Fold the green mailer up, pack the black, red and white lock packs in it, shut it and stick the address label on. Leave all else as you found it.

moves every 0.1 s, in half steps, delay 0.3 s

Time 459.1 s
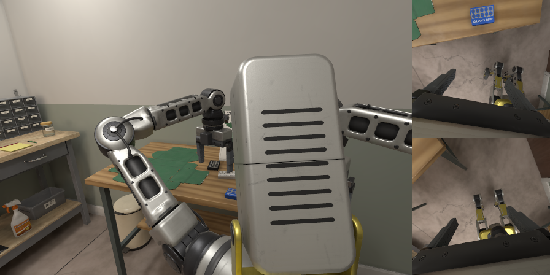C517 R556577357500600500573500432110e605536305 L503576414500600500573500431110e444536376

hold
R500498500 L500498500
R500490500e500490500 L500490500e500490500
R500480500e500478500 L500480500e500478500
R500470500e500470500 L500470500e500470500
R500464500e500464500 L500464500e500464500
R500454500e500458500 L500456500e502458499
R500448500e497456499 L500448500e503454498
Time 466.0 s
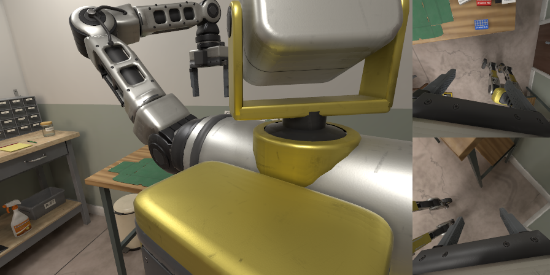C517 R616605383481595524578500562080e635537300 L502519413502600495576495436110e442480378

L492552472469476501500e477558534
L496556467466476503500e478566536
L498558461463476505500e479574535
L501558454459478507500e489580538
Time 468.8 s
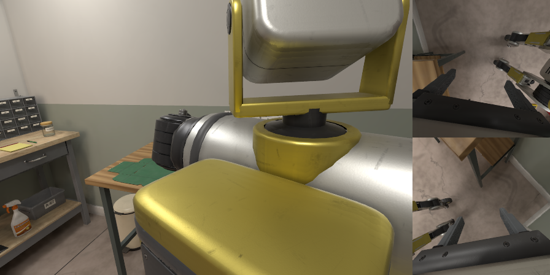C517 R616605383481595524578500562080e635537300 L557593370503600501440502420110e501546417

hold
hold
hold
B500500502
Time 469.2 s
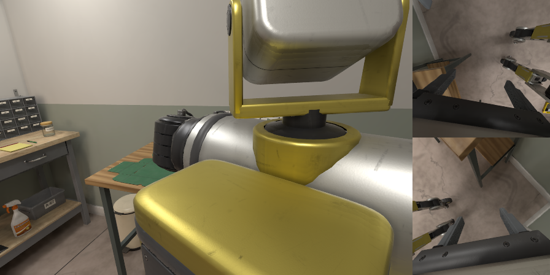C517 R616605383481595524578500563080e635537300 L559593369506600506432509427110e505544417

B499500507
B498500515
B497500524
R498500501 L498500501 B496500532
B495500540
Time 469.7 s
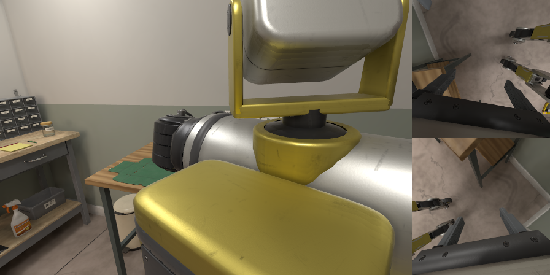C517 R615605384481595524578500563080e635537301 L558594369506600506432509427110e504544416

R498500501 B494500547
R498500501 B493500553
B492499559
B492499565
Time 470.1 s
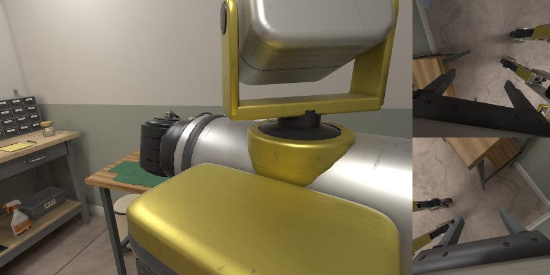C517 R605605392478595522571500570080e633537311 L550594372505600507439509421110e491544413

B491499569
R498500501 L498500501 B491500573
B490500577
B490499579
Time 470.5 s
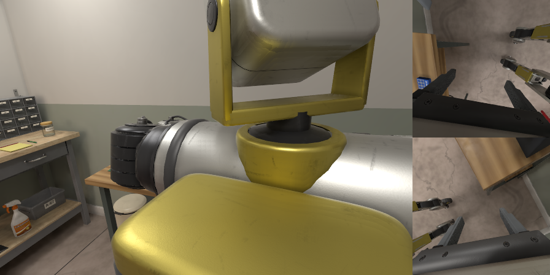C517 R585605403475595518558500582080e627538329 L535594374504600508455509411110e469544404

B490499580
B490499581
B490499582
B490499581
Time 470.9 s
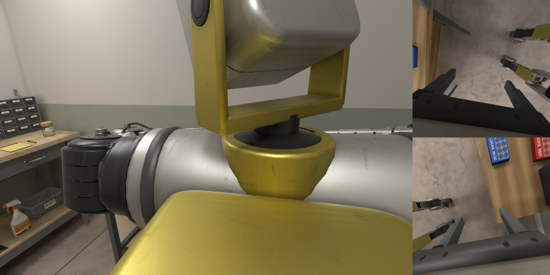C517 R560605412472595512540500592080e614538350 L516594373503600508473509404110e443544386

B490499578
B490500575
B491500572
B491499569
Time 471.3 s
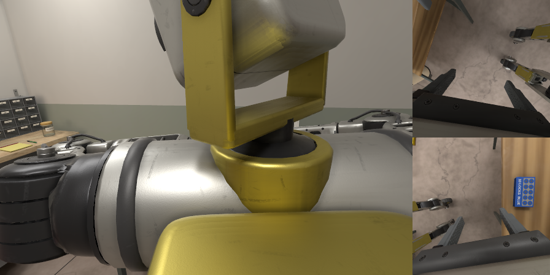C517 R524605415470595504513500599080e596538368 L493594365500600509501509400110e421544361

B492499564
B493500558
B494500551
R501500502 B494500545
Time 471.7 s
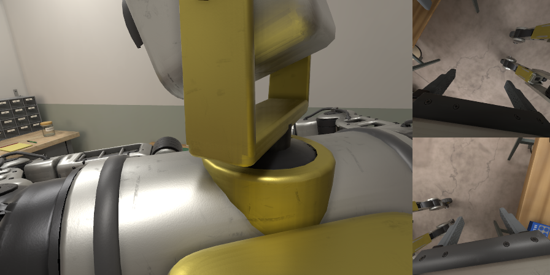C517 R495605410470595497490500600080e576538380 L476594355498600509523509403110e407544335

B495500538
L503500501 B496500530
B497500522
R503500501 B498500514
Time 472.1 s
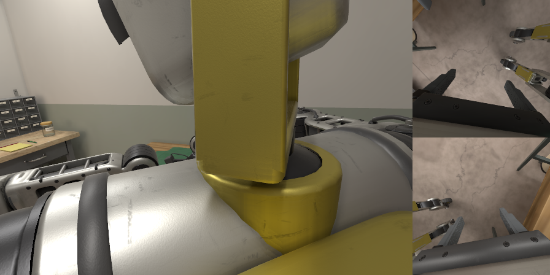C517 R476605403471595492474500597080e560538386 L466594345497600508539509408110e401544314

hold
B503500502
B509500503
B515500505
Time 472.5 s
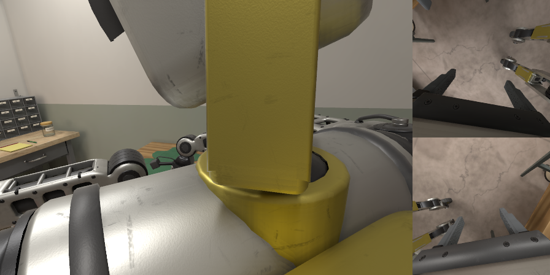C517 R468605398471595490467500595080e553538388 L462594340496600508545509411110e399544305

B522500507
B528500510
B534500512
B540500514
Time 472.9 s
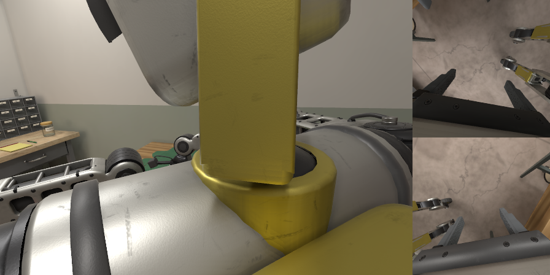C517 R465605401471595490467500594080e550537392 L460594342496600508546509412110e398544307

B545501516
B550501517
B555501519
B559501520
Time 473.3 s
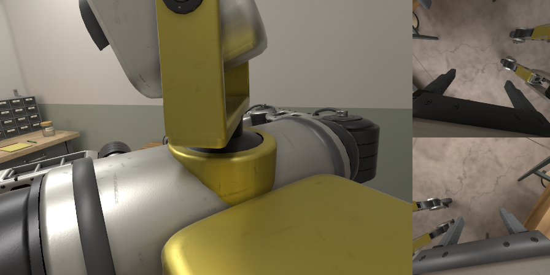C517 R454605412471595489463500593080e540537406 L451593353496600508549509413110e390544316

B562501522
B565501523
B568502524
B570502524
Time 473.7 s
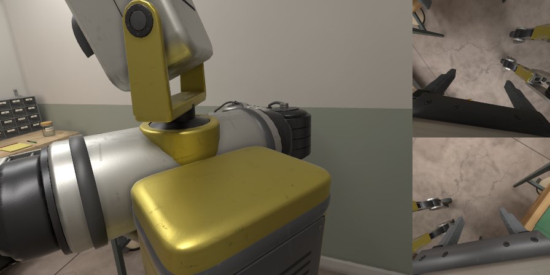C517 R435605429472595487458500591080e521537428 L435594371495600507554509416110e376544329

B571502524
B571501525
B571501525
B571502525
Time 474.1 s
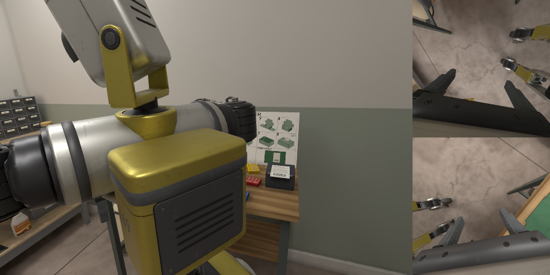C517 R410605449473595485451500587080e495537454 L414594391495600507560509420110e358544345

B570502524
B569502524
B566501523
B563501522
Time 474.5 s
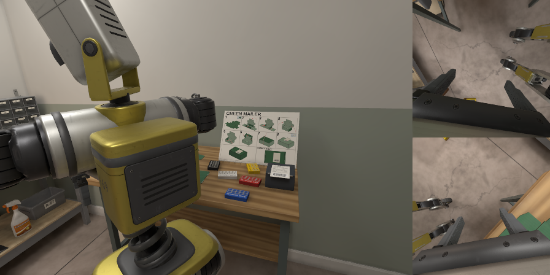C517 R382605468474595483445500583080e466537479 L391594410494600507566509425110e338544360

B560501521
B556501519
B552501518
B547501516
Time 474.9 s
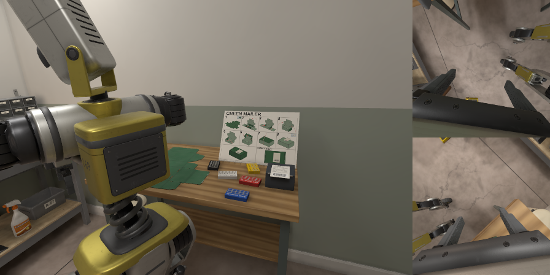C517 R354605484476595481439500579080e438537501 L367594427494600506571509430110e319544373

B541500514
B536500512
B530500511
B524501509
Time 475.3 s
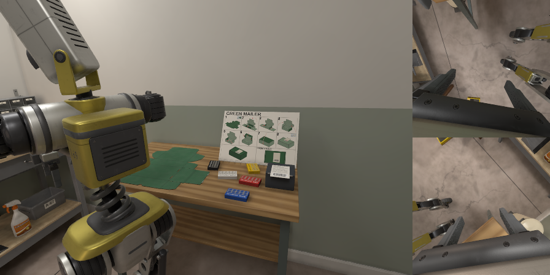C517 R331605495477595480435500576080e414537517 L348594439494600506575509434110e302544382

B517500506
B511500504
hold
B501500496
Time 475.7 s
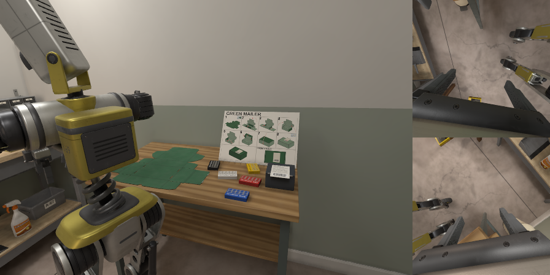C517 R318605501478595479432500574080e400537525 L336594445494600506577508437110e292544387

B500500488
B500500479
R501502502 L499500503 B500500470
R501500502 B500500462
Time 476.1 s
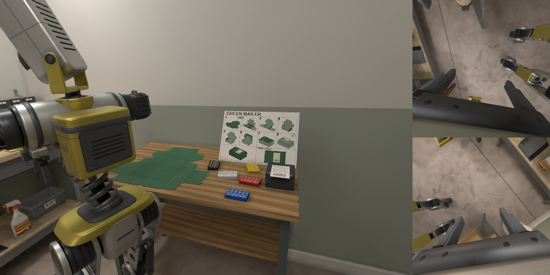C517 R315605502478595479432500573080e397537527 L333594446494600506577509437110e290544389

B501500455
R501500502 B501500447
L501500502 B500500440
B500500435
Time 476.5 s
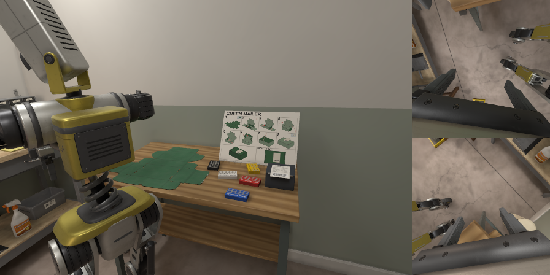C517 R324605510476595481439500579080e408538527 L337594453494600506571509431110e289544399

B500500430
R500500500 B500500426
R500500500500502500500 B500500423
R502500499 B500500421
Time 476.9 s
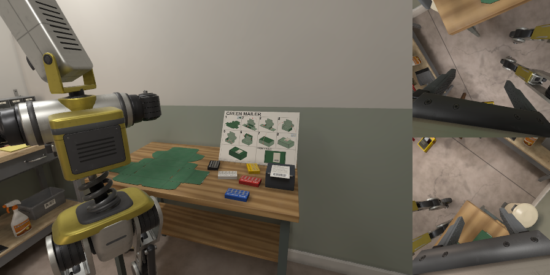C517 R343605523473595486454500589080e428538526 L346593465495600507558509419110e289544421

B500500419
B500500419
B500500420
B500500423
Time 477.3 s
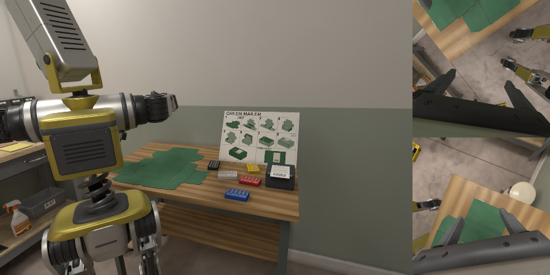C517 R371605535470595493477500597080e455538518 L360594478497600508537509408110e294544448

B500500426
B500500429
B500500434
B500500440
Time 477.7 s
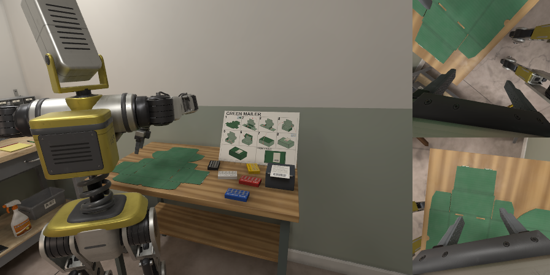C517 R403605540469595500501500600080e480538503 L378594487499600508514509401110e307544475

B500500446
R498500501 B500500453
B500500461
B500500469
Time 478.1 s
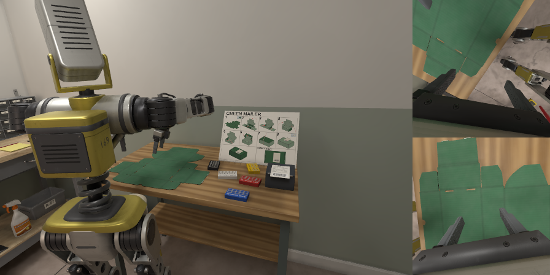C517 R429605538470595507521500598080e497538486 L394594491501600509493509401110e322544494

R500500500500498500500 B500500477
R498500501 L497500499 B500500486
hold
R497500499
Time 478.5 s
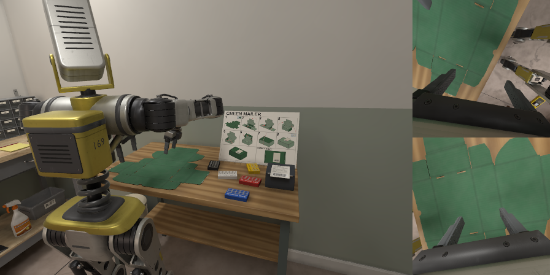C517 R445605535471595510533500594080e505538474 L404594492502600508481509402110e333544504

hold
hold
R497506502 L503504498500500500460
R479534511 L517528489500500500460
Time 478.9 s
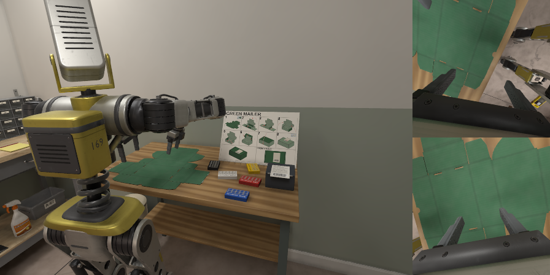C517 R447605534471595511535500594080e507538472 L406593492502600508479509403110e335544505

R462568519 L535554480500500500460
R467588519 L541566476500500500475
R480588510 L542566473
R492566505 L540566474
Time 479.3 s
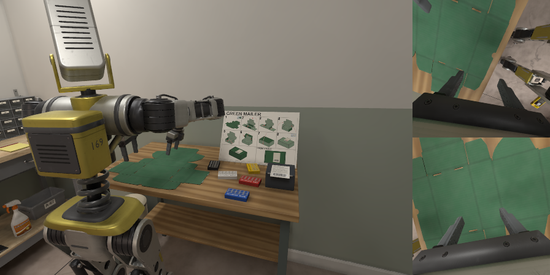C517 R445608535471595511535500594080e504540473 L407596491502600508479509403070e337546505

R498540501e487516501 L539568475
R500526496 L528572484
R499526491 L515574493500500500500
R498528489 L507560500
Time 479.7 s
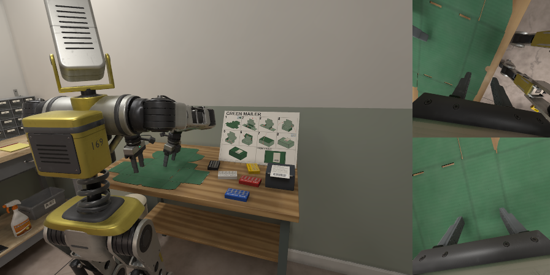C517 R440624537471595510535501594080e496550476 L415609486502600508479508403045e347555505

L504538502
L500518504
L499506503
hold
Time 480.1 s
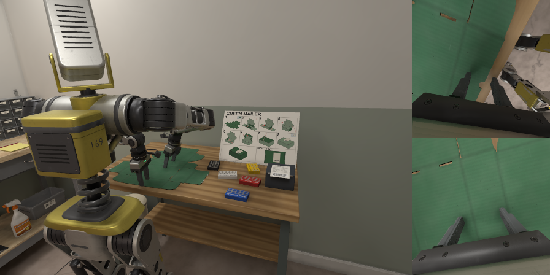C517 R440626538470595511535500594080e495550476 L421626483501600508479509403045e352563502

hold
L503504515503500501500
L506504527504500500500
L508502531507500496500
L503500524507498493500
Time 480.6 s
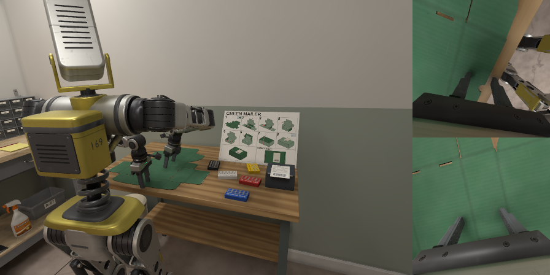C517 R440626538470595511535500594080e495550476 L421627483502600508479508403045e352564501

L503496519505498482500
L502490518503498472500
L503486519503500467500
L505484518503506467500
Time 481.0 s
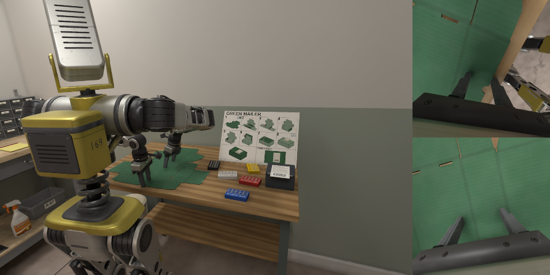C517 R440626538470595512535500594080e495550476 L422627486504600509478510403047e351563502

L507484519505516478500
L510484520511524491500e489478509
L508482509520524501500
L507476507528516506500
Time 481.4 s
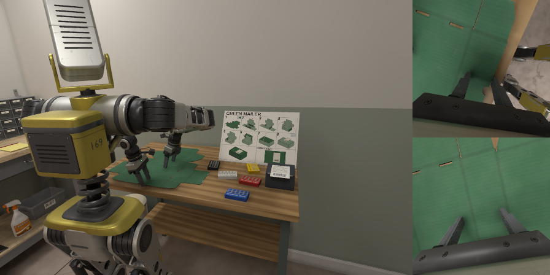C517 R440626538470595511535500594080e495550476 L422625486525596507478513403046e338563500

L506468510531504511500
L506460517532494513500
L511454531529486515500
L514456544523482514500
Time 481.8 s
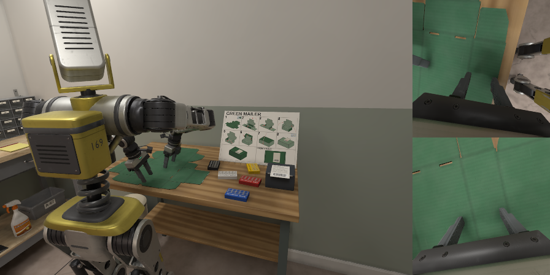C517 R440626538470595511535500594080e495550476 L424621489529594516463526411045e340559502

L518466557513488509500
L522480567
L517502567
L512520566
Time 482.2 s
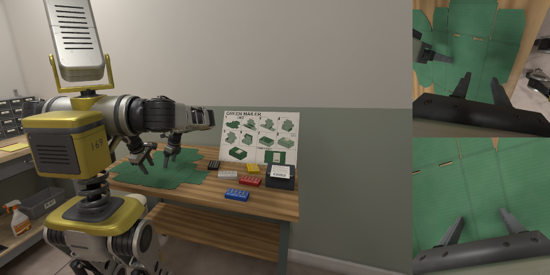C517 R440626538470595511535500594080e495550476 L426612495517591538467541415045e352556505

L503534560
L499542550
L499542536
L502536522
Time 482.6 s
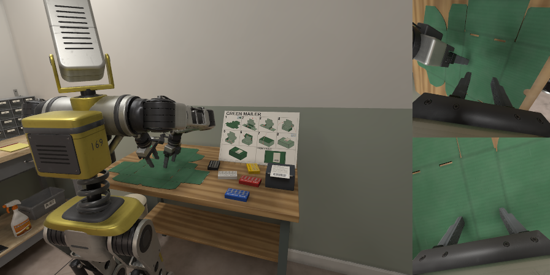C517 R440626538470595511535500594080e495550476 L429611509514591540468542415045e352553506

L502522511
L498504501
L485482495496498500500
L469466492492498503500e471472507
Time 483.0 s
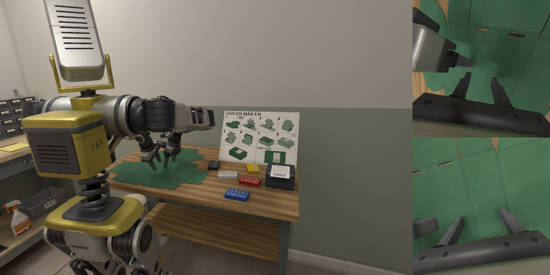C517 R440626538470595511535500594080e495550476 L430619517515591540468542415045e351556505

L439466494491500504500
L414476496487500506500
L398486497486500504500
L395494496486500504500
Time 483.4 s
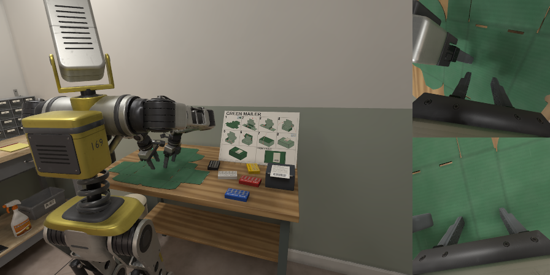C517 R440626538470595511535500594080e495550476 L426616516514592537468540414045e348554505

L395504496483500506500
L395514496479500509500
L395522499479500509500
L395524499479500509500e429482455
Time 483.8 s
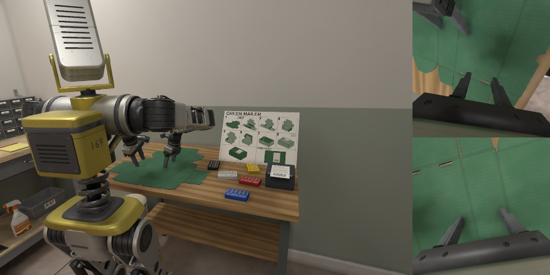C517 R440626538470595511535500594080e495550476 L405612515511595529467531411045e328548502

L401522490479500509500e440480458
L412520473477500508500e451484460
L448518445481500507500
L484514427489500505500
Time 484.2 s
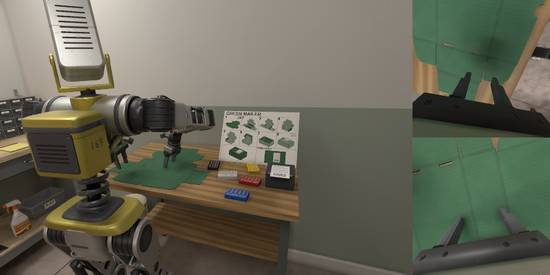C517 R440626538470595511535500594080e495550476 L382616514505599514465515407045e310545493

L501508450495500503500
L502504485
hold
hold
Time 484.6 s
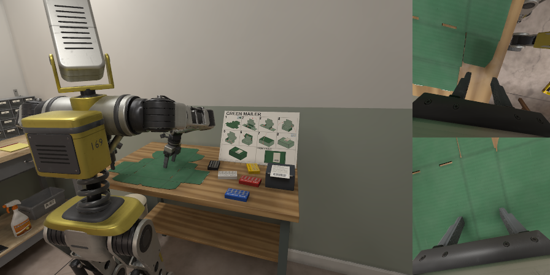C517 R440626538470595511535500594080e495550476 L370619503501600501465501406045e303543486

hold
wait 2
L500502504
hold
hold
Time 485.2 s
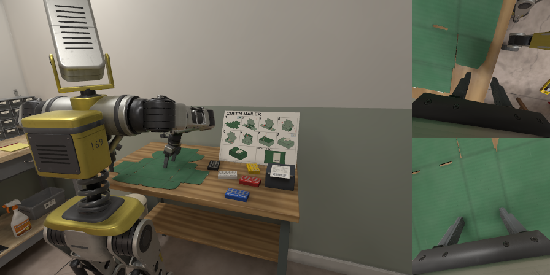C517 R440626538470595511535500594080e495550476 L370620500500600501465500406045e303544486

hold
R500520496 L538502481506500498500
R501514497 L575502461513500494500
R497512488 L590500452517500494500
R492512477 L588500453519498493500
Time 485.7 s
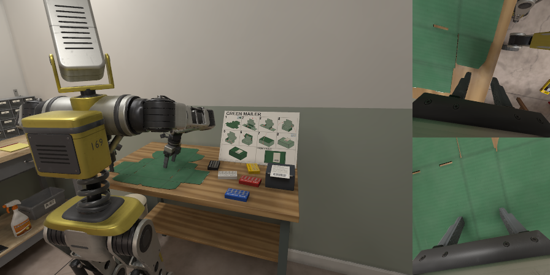C517 R440626538470595511535500594080e495550476 L370620501500600501465500406045e303544486

R488512467 L588500453519500493500e586540542
R487512465 L588498453517500494500
R487512465 L590498452517500494500
R491512468 L587500451516500492500
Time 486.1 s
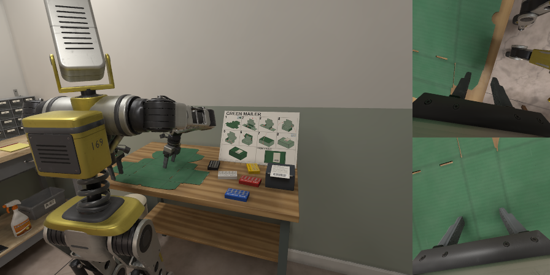C517 R440626536471595511535500594080e496550475 L388620491504599513466513407045e315552494

L587500451516500492500
L581498455517500494500
R498512494 L550498475511500495500
L516500492
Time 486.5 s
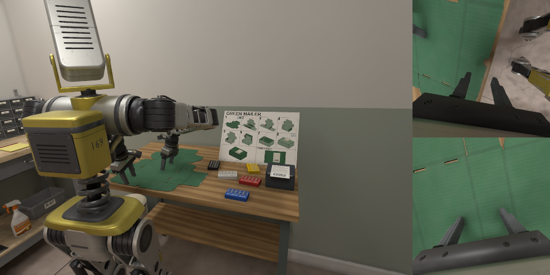C517 R437626530471595511535500594080e499549474 L407620480509596526467527410045e339562500

L500502500
hold
R500510496
R500498500
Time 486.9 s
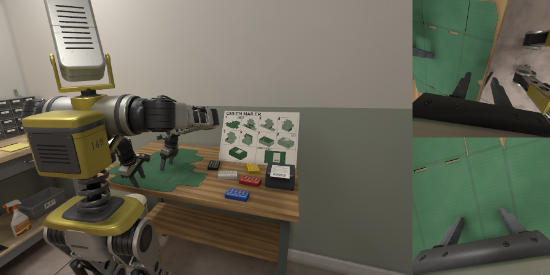C517 R437626530471595511535500594080e499549474 L419619474512593534468536412045e354568499

R501486509500502500500
R507484529
R514496541e482500509
R511518528e479508509
R505532508e486512504
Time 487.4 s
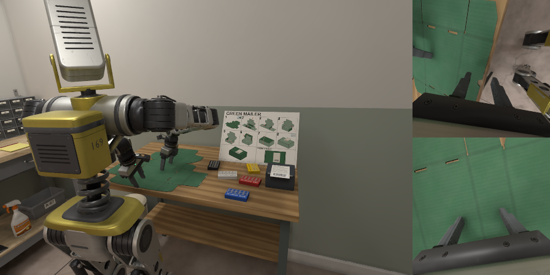C517 R437625530471595511536500593080e499549474 L419619474513593533468536412045e354568499

R496524491e497510499
R495520482
R491520475
R489522469
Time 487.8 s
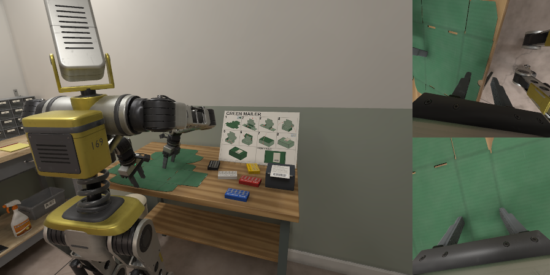C517 R439626536471595512536500593080e496549476 L419619474513593533468536412045e354568499

R488522467
R489522469
R494522483
R497522492
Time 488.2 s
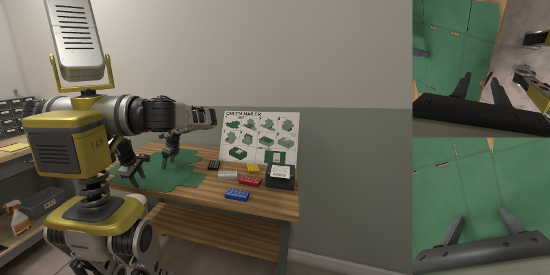C517 R438626534470595512536500593079e498549475 L419619474513593533468536412045e354568499

R500522496
hold
hold
L496522505500502500500
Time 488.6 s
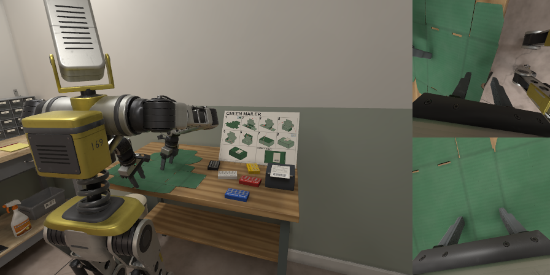C517 R437626531470595512536500593079e499549475 L419619474513593533468536412045e354568499

L491542508500506500500
L494542513503504501500
L504528517506502498500
L507514519506500498500
L506502517505500497500
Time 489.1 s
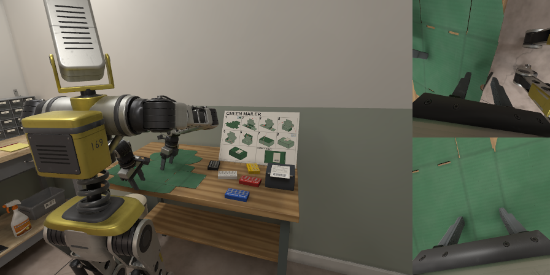C517 R437626531470595512536500593079e499549475 L418624475513593533466536413045e352569499

L504490514505500497500e502488506
L502482511
L503472512
L505464516502500499500
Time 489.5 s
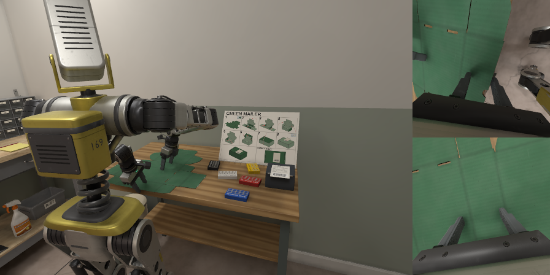C517 R437626531470595512536500593079e499549475 L419627478515592537466540415045e351569498

L510456527
L512452537
L514450551
L513454561
